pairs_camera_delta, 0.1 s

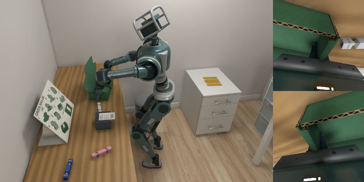R -307 -75 2061, -27 78 57, -10 56 -82, 9. L -330 60 1863, -28 77 57, -10 57 -82, 9. Base. Camera 1119, -1 -83 -56

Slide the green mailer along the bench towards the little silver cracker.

R: position x=+0 y=+11 z=-13 rotation rx=-0.3 ry=-0.4 rz=+0.4 grip=-1 | L: position x=-1 y=+10 z=-11 rotation rx=+0.2 ry=-0.2 rz=+0.2 grip=-1 | base forward=+0 left=+0 turn_left=+0.0
